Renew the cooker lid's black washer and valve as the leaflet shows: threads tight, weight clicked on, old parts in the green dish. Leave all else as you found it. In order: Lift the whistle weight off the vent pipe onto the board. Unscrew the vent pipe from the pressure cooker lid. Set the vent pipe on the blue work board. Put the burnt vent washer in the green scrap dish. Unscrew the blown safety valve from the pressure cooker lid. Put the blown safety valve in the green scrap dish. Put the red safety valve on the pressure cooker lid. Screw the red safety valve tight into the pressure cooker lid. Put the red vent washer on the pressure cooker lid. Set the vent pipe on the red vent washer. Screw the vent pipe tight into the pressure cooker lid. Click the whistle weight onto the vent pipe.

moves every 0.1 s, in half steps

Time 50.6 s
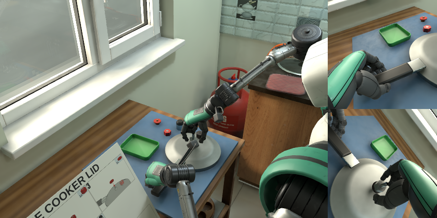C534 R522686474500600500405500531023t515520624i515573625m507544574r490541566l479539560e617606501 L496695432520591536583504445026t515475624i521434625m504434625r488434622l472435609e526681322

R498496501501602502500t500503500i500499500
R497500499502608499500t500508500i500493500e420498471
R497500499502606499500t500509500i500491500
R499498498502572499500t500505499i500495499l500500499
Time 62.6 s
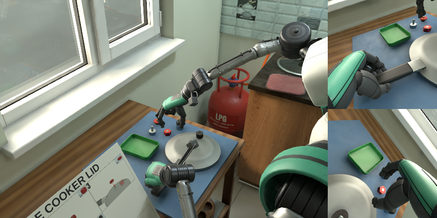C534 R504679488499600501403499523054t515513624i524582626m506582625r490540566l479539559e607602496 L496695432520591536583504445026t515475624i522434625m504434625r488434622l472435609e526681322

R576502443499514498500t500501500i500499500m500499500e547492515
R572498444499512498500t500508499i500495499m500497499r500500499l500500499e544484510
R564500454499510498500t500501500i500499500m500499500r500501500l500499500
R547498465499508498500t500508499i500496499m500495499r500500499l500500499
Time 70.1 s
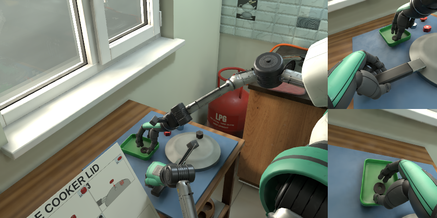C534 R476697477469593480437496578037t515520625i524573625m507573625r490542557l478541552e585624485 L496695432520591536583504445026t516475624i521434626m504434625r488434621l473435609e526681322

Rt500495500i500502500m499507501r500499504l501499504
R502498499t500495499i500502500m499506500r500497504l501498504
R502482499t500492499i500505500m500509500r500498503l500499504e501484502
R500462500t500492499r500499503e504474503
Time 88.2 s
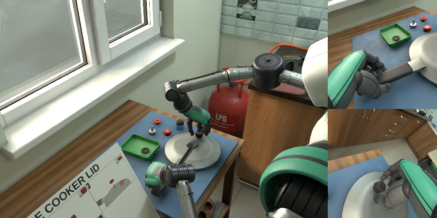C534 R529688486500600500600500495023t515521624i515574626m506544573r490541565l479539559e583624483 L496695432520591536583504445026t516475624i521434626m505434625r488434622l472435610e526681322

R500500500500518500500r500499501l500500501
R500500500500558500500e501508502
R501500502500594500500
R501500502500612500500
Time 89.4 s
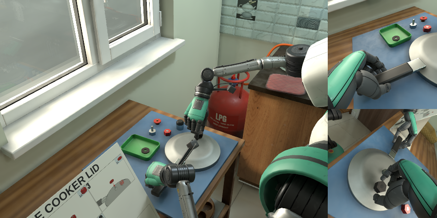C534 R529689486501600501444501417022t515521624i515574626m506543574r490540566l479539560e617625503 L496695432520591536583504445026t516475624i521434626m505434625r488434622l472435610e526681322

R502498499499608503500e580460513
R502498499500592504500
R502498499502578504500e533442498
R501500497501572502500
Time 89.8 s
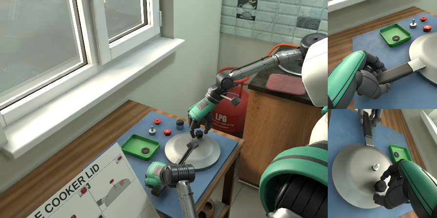C534 R529688486500600501405501467022t515521624i515574626m506543574r490540566l479539560e629616505 L496695432520591536583504445026t516475624i521434626m505434625r488434622l472435610e526681322

R501498497500568500500
R501498497500566500500e503484496 Le499500498
R499498498500566500500e505522504
R500500500501576502500e499544507
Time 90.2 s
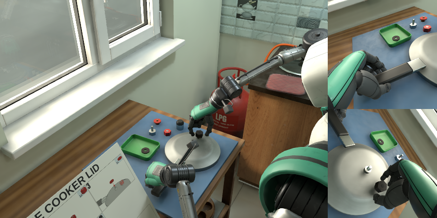C534 R529689486501600500401501515022t515521624i515574626m506543574r490540566l479539560e630612505 L496695432520591536583504445026t516475624i521434626m505434625r488434622l472435610e526681322

R498498501501594502500
R496496502501608502500
R497498499503612501500
R498500501502614499500t500506500i500493500e407506480
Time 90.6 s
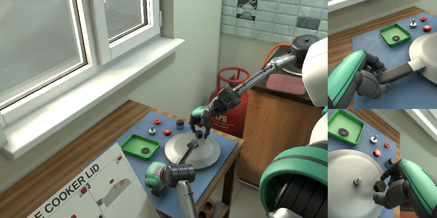C534 R529688486499600500438500579022t515521624i515573626m506543574r490540566l479539560e621617504 L496695432520591536583504445026t516475624i521434626m505434625r488434622l472435610e526681322

R498500501502614499500t500511500i500488500
R500500500502590499500t500505499i500494499
R501498497501548497500t500501500i500497499 Lm500508497l501504499
R502500499501490497500t501504499i501492498e505492502
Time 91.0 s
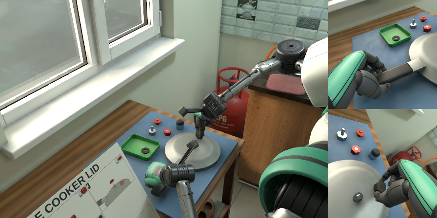C534 R528688486499600500484500599013t515527624i515566625m506544574r490540566l479539560e606619499 L496695432520591536583504445026t516475624i521434626m504434625r488434622l472436610e526681322

R502500499501434497500t501512497i502485496m500500497r500501498l500501498
R502500499499400498500t501519494i503478493r500500497l501500497
R504500498499388498500t501520494m500500497l501501497e593494524
R504500498498388501500i503479493m500500497r500500497l501501497
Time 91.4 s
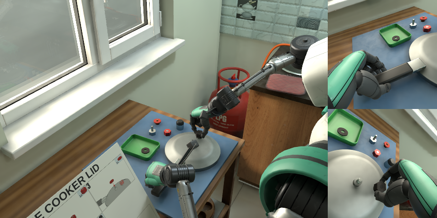C534 R528688486501600500424500565010t516529624i515564625m506544571r490540563l479539557e619617504 L496695432520591536583504445026t515475624i521434626m504434625r488434622l472436609e526681322

R504500498498392501500m500500497r500500497e574490510
R504500498498400501500m500500497l500500498
R502500499498412501500t501518494m500500497r500500497l500500498
R500500500498422501500
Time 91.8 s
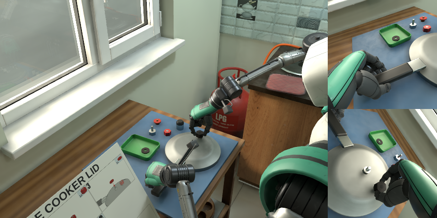C534 R529688486500600501400500503010t516529624i515564625m506544567r490540560l479540554e631615505 L496695432520591536583504444026t515475624i521434626m504434625r488434622l472436609e526681322

R501500502498426501500m500500497r500501497l500501498
R501500502498424501500e489516501
R501500502497424499500m500500497l500501498
R500500500497420499500m500501498r499501498
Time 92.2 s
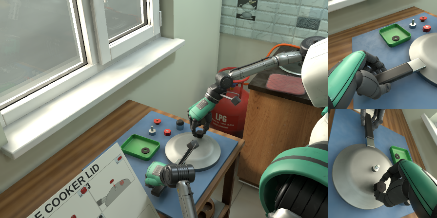C534 R529688486500600501412501452010t516529624i515564625m506544564r490541557l479541552e629618505 L496695432520591536583504444026t516475624i521434626m504434625r488434622l472436609e526681322

R500500500498406501500e450538496
R498500501498394501500
R498500501499386498500t500518494m500500499r500502499
R500500500499384498500e394520469
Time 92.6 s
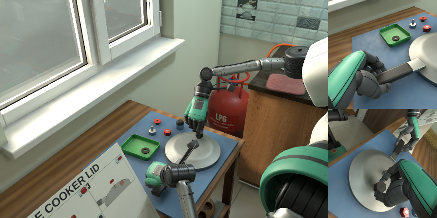C534 R529688486500600501460501408010t516529624i515564625m506545563r490542556l478541551e616626503 L496695432520591536583504445026t516475624i521434626m504434625r488434622l472436609e526681322

R500500500499384498500
R498500501499386498500
R498498501499386498500e397502440
R499498498499384498500
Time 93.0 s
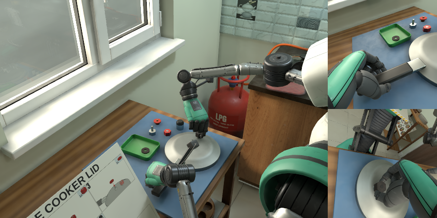C534 R529688486499600500549500413010t516529624i515564625m506545562r490543556l478541551e595628493 L496695432520591536583504445026t516475624i521434626m504434625r488435622l472436609e526681322

R499498498501384497500
R499498498501386497500e444486451
R499498498502386499500
R499498498502394499500t499514496i502486495
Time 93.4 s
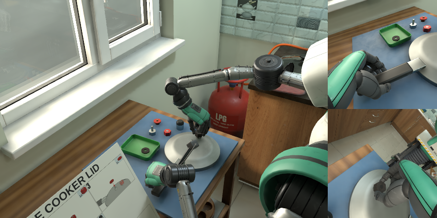C534 R529688486499600500597501475011t516528624i515563625m506545562r490543556l478541551e584625484 L496695432520591536583504445026t516475624i521434626m504434625r488435622l472436609e526681322

R501498497501434497500t500504499i501496499
Rt500499500i500501500
Rt500499500i500501500
Rt500499500i500502500
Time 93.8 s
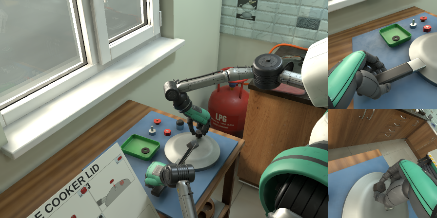C534 R529688486500600500600500494014t516526624i515565625m506545562r490543556l478541551e583624483 L496695432520591536583504445026t516475624i521434626m504434625r488435622l472436609e526681322

R500500500500498500500t500498500i500502500
R500500500t499494500i500507500m500500502r500499502l500499502
R500500500500500500500t499494500m500499506r500498504l500499503
Rt499497500m500500507r500497505
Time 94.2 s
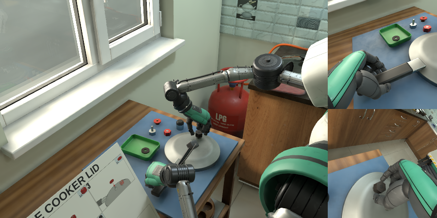C534 R529688486500600500600500495022t516521624i515572625m506544566r490542558l478540553e583624483 L496695432520591536583504445026t516475624i521434626m504434625r488435622l472436609e526681322

Rm500500506r500499506l501499505
Rm500500506
Rm500499504r500500504l500500503
Rm500499503l500500502
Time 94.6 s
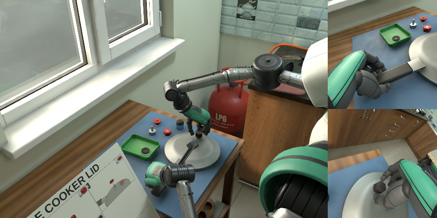C534 R529688486500600500600500495022t515521624i515573625m506543573r490540565l478540558e583624483 L496695432520591536583504445026t516475624i521434626m504434625r488435622l472436609e526681322

Rr500500502
Rm500500501
R500498500500510500500r500500501l500500501e499496498
R500498500500550500500e500504500
R500500500500590500500
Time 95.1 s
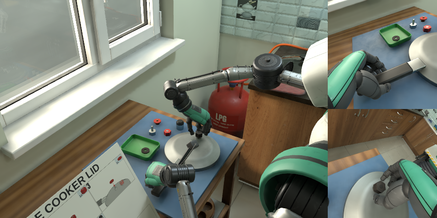C534 R528688486500600500598500481022t515521624i515573625m506543574r490540566l478540559e583624483 L496695432520591536583504445026t516475624i521434626m504434625r488435622l472436609e526681322

R500502500500610500500
R500500500501614502500e545512541
R503498501501616502500 Lt499469489l500503499
R503498501498616501500e584502561
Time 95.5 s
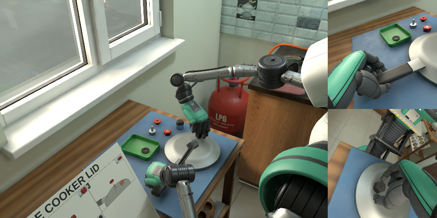C534 R528688486500600501554501416022t515521624i515573625m506543574r490540566l478540559e591627490 L496695432520591536583504445026t516475624i521434626m504434625r488435622l472436609e526681322

R503500501498616501500
R500500500499616503500e608494555
R502498499499616503500
R502496499499614503500e609482536
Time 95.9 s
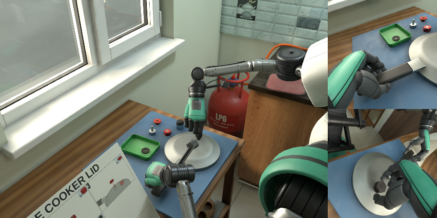C534 R528688486501600501475501403022t515521624i515573625m506543574r490540566l478540559e611626502 L496695432520591536583504445026t515475624i521434626m504434625r488435622l472436609e526681322

R502500499499614503500
R502500499499612503500e581462515
R502498499499598503500
R501496497501582502500e531446499
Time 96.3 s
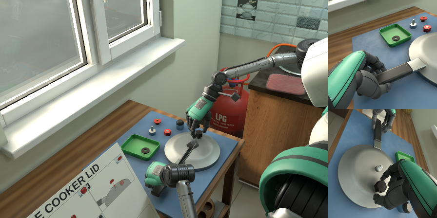C534 R528688487501600500414501449022t515521624i515573625m506543574r490540566l478540559e628619505 L496695432520591536583504445026t515475624i521434626m504434625r488435622l472436609e526681322

R501498497501572502500
R502498499501568502500
R502500499501568502500e503482496
R499500498500568500500
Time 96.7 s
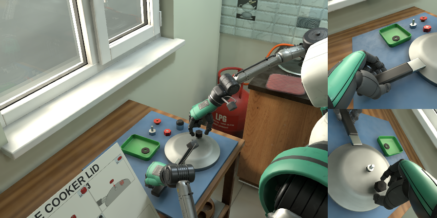C534 R529688486500600500400500496022t515521624i515573625m506543574r490540566l478540559e630611504 L496695432520591536583504445026t515475624i521434626m504434625r488435622l472436609e526682322

R499500498500576500500
R498496501501588502500
R498498501501598502500e448498492
R498498501503606501500
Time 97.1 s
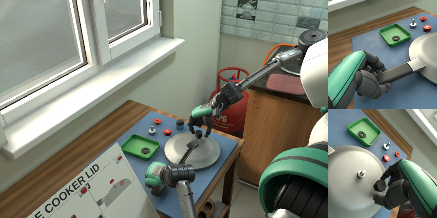C534 R529688486500600499416500554022t515521624i515573625m506543574r490540566l478540559e624612504 L496695432520591536583504445026t515475624i521434626m504434625r488435622l472436609e526682322

R497498499502612499500e405498477
R500502500502616499500
R498500501502616499500e400510463 Lt499468488m500507498l502502500
R500500500501616497500
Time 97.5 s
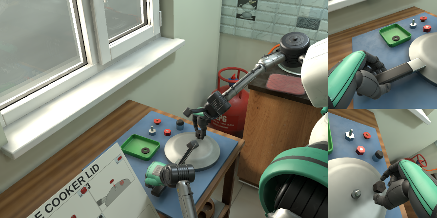C534 R528688487498600500481500598022t515521624i515573625m506543574r490540566l478540559e606612498 L496695432520591536583504445026t515475624i521434626m504434625r488435622l472436609e526681322

R499500498501616497500t500503500i500496500e418524458
R501500497499616498500t500509500i500490500e423526455
R501500497499602498500t500502500i500498500
R501500497498560496500t500508499i501492498m500500499r500500499l501500499e463512475
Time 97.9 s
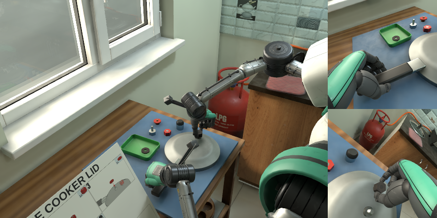C534 R528688487499600500557500582013t515526624i515567626m506543574r490540566l478540559e591617490 L496695432520591536583504445026t515475624i521434626m504434625r488435622l473435609e526681322

R501500497499508498500t501514497i502486496m500500497r500500497l501500497
R500498500500448500500t502521494i503480494
R503500501500406500500m500500497r500500497
R502500499499388498500m500500497r500500497l500500498e563466536
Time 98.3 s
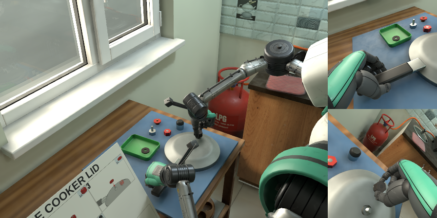C534 R528688486499600500534500594010t516529624i516564625m506543571r490540563l479540557e594615492 L496695432520591536583504445026t515475624i521434626m504434625r488435622l473435609e526681322

R502500499499386498500i502482494m500500497l500500498 Ll500502499
R502500499500386500500m500500497r500500497l501501498e587474539
R502500499498384501500m500500497r500500497l501501498
R502500499497384499500
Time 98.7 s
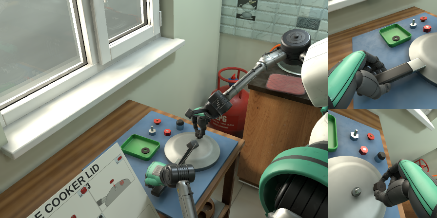C534 R528688486500600500464500593009t516529624i515564625m507543568r490540560l479540554e611610500 L496695432520591536583504445026t515475624i521434626m504434625r488435622l472435609e526681322

R502500499498386501500t500518495m500500497r500501497l500500498e593500524
R504500498498392501500
R504500498498398501500
R502502499498412501500t500518494m500501498r499501499l500501499
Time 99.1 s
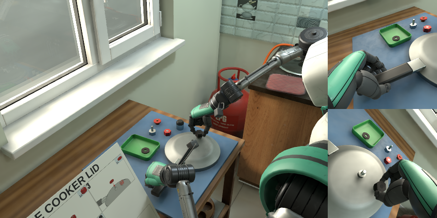C534 R528688486501600500405501531009t516529624i515565625m507543564r490541557l479540552e627610504 L496695432520591536583504445026t515475624i521434626m504434625r488434622l472435609e526681322

R501502502498424501500
R501502502498432501500e505504502
R501500502498434501500m500501500r500502499
R498500501497432499500
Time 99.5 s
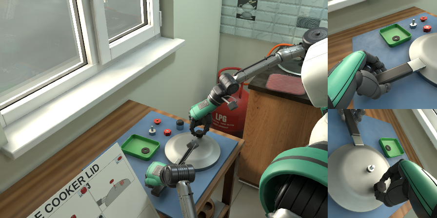C534 R528688486500600501402500480010t515529624i515565625m507544563r490542556l478542551e629611504 L496695432520591536583504445026t515475624i521434626m504434625r488434622l472435609e526682322

R498500501497430499500e487542505
R498500501498426501500
R498500501498412501500
R498500501497398499500e431540490
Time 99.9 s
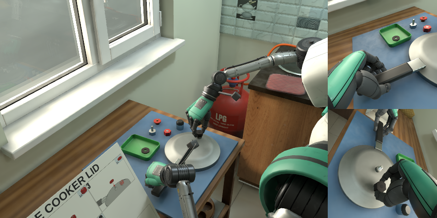C534 R528688486500600501427500432010t516529624i515565625m507545563r490543556l478542551e625621505 L496695432520591536583504445026t515475624i521434626m504434625r488434622l472435609e526681322

R498500501497388499500
R498500501499386498500
R499500498499386498500e387514457
R499500498499384498500
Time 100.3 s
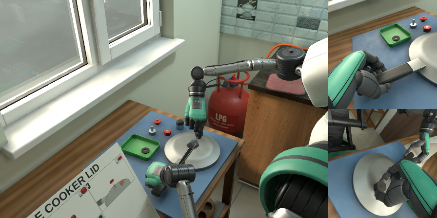C534 R528688487499600500499500400010t516529624i515565625m507545563r490543556l478542551e605626499 L496695432520591536583504445026t515475624i521434626m504434625r488434622l472435609e526681322

R499500498501384497500
R499500498501386497500e406500437
R499500498501386497500
R499498498501384497500
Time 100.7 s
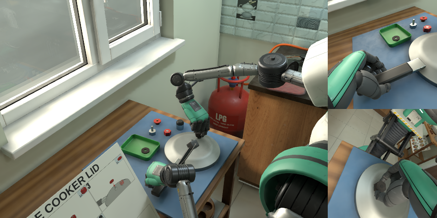C534 R528688486498600500573501431010t516529624i515565625m507545563r490543556l478542551e587626487 L496695432520591536583504445026t515475624i521434626m504434625r488434622l472435609e526681322

R499498498503384496500e462482464
R500498500503396496500t499513496i502486496
R500498500501436497500t500504499i501496499
R499500498501476497500t500499500i500501500
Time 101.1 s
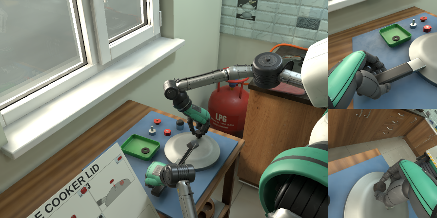C534 R528688486500600499600500493011t515529624i515565625m507545563r490543556l478542551e582623483 L496695432520591536583504445026t515475624i521434626m504434625r488434622l472435609e526681322

R500500500502496499500t500499500i500501500 Lt500468488m501508497l500501500
R502500499t500498500i500501500
Rt500498500i500502500
Rt500494500i500506500m500499502r500499502l500499502
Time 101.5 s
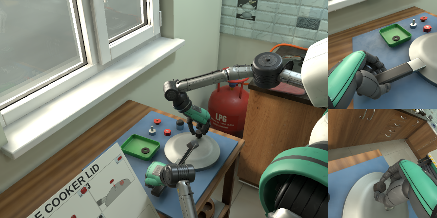C534 R528688486500600500600500495015t516526624i515567625m507545563r490543556l478542551e582623483 L496695432520591536583504445026t515475624i521434626m505434625r488434622l472435609e526681322

Rt500494500i500505500m500499505r500497503
Rm500500506r500498507l500498505
Ri500501500m500500506r500500505l500499503
Rt499500500i500501500m500500506r500500503
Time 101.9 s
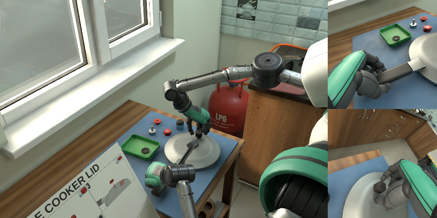C534 R528688486500600500600500494022t516521624i515572625m507544569r490541562l478540556e582623483 L496695432520591536583504445026t515475624i521434626m505434625r488434622l472435609e526681322

Rr500500502l501500502
Rm500499503r500500502
Rr500500502
Rr500500502l500500502
